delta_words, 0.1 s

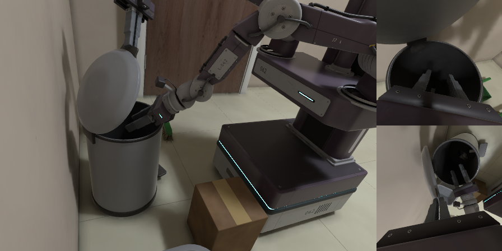R -135 185 670, 3 76 -65, 61 49 62, 6. L -119 432 649, -76 64 13, 14 -3 99, 50. Camera 762, 8 54 84, 99 -14 0

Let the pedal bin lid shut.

R away 1 tipaway 0 open 1 L right 0
